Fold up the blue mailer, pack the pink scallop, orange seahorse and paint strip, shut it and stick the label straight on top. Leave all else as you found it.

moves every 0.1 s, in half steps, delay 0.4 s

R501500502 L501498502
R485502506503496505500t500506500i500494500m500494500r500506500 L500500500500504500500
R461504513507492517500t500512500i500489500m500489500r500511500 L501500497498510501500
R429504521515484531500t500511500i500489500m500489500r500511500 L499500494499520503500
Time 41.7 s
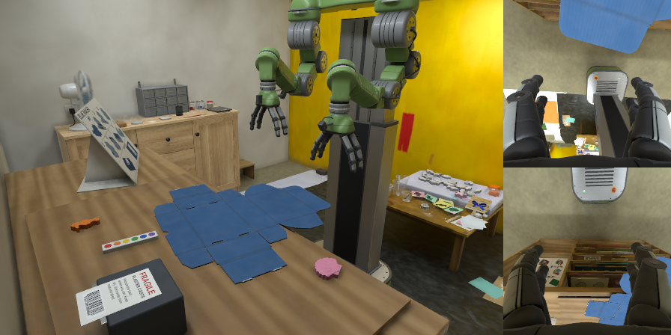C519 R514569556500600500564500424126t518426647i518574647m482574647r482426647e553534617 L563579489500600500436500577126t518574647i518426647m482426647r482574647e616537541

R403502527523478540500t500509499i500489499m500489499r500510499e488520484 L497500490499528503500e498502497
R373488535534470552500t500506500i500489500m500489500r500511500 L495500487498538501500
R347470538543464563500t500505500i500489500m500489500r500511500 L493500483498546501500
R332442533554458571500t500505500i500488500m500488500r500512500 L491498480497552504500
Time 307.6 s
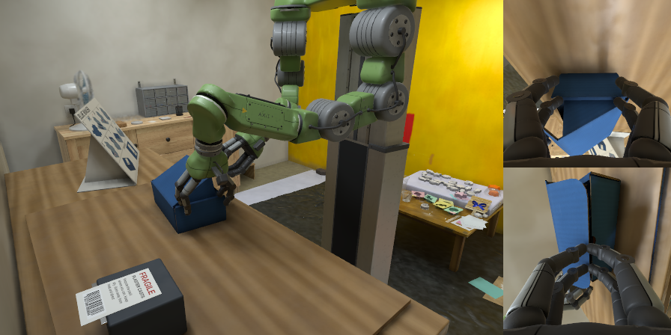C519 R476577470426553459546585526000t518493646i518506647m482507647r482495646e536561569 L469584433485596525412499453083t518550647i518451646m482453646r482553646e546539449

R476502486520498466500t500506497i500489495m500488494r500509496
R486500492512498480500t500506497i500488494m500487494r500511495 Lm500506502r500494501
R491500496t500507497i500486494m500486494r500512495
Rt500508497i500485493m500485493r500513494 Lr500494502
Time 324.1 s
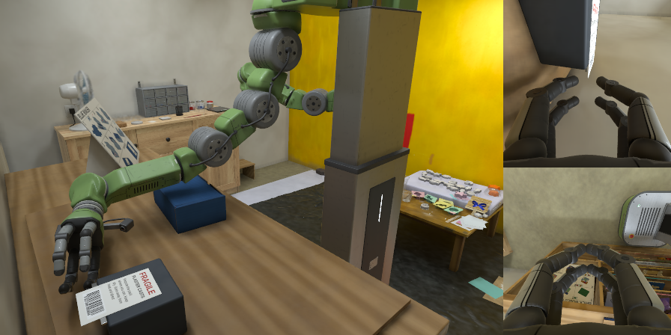C519 R492583603493599508565510425000t519492646i518505646m482506646r482493646e563545567 L424585363528518406512402484025t518521646i518479647m482480647r482521647e471558462

L508498491t500496500i500505500m500505500r500494500
L513502479501500502500
L515502466t500496500i500505500m500505500r500494500
L517502461t500496500i500505500m500505500r500494500
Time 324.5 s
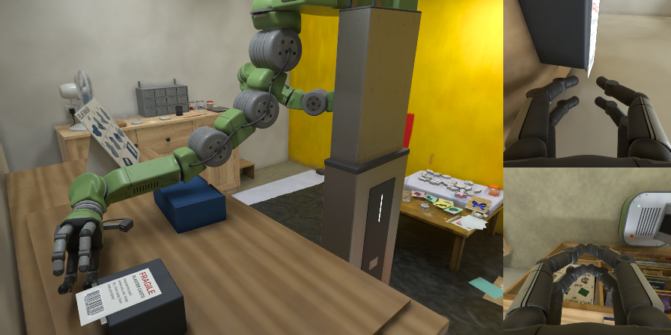C519 R492583603493599508565510425000t519492646i518505646m482506646r482493646e563545567 L423585363528519406512402484025t518521646i518479647m482480647r482521647e471558462

L515498462t500496500i500505500m500505500r500494500
L512500473t500496500i500505500m500505500r500494500
L508496486t500496501i500505500m500506500r500494500
Lt500496501i500505500m500505500r500494500
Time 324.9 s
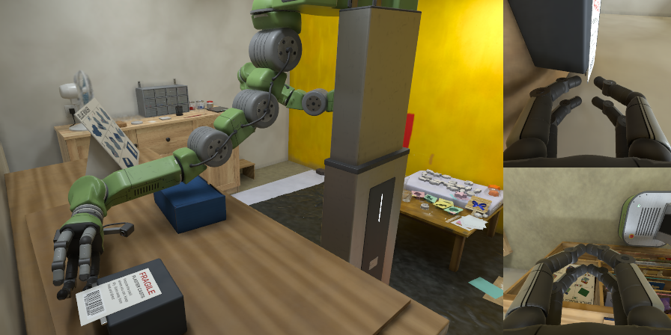C519 R492583603493599508565510425000t519492646i518505646m482506646r482493646e563545567 L425585358528519406512402484017t518517646i518484647m482484647r482515647e471557460

Lt500495500i500505500m500506500r500495500
Lt500494500i500505500m500505500
Ri500496499 Lt500496499i500504499m500505498r500495498
Lt500490495i500514493m500515492r500484492
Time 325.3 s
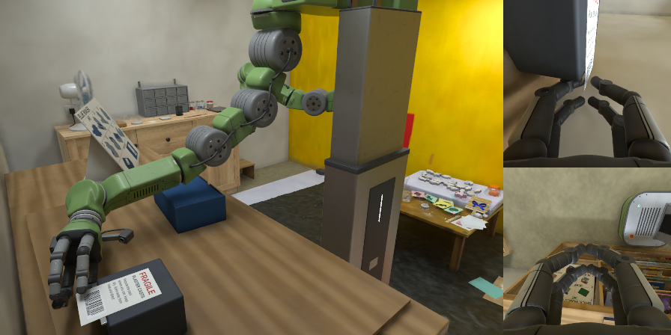C519 R492583603493599508565510425000t519492646i518505646m482506646r482493646e563545567 L427585353528519406512402484006t518512647i518490647m482490647r482508647e471555457

Lt500482490i500525485m500526485r500473484
Rt500503499 Lt500478487i500531479m500531479r500467478
Lm500531480
Li500530481
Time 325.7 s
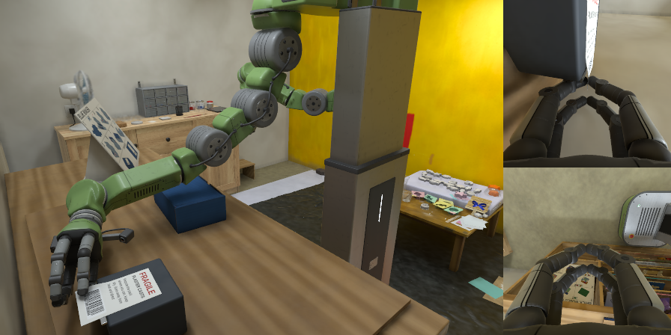C519 R492583603493599508565510425000t519492646i518505646m482506646r482493646e563545567 L427585354527519406512402484000t518507647i518493647m482494647r482506647e471556457

hold
L503494501495500507500
L503486501489500518500
L504478503484500525500
L504470503483500528500
